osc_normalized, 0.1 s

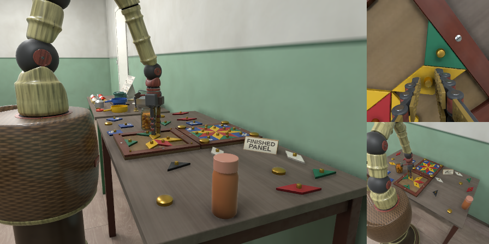R 405 281 46, 0 0 -100, 31 95 0, 22. Base. Camera 465 -935 371, 6 97 -23, 100 -6 0

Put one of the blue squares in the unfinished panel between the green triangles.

[-0.061, 0.034, 0.069, 0.001, 0.000, 0.056, 0.45, 0.000, 0.000, 0.000]
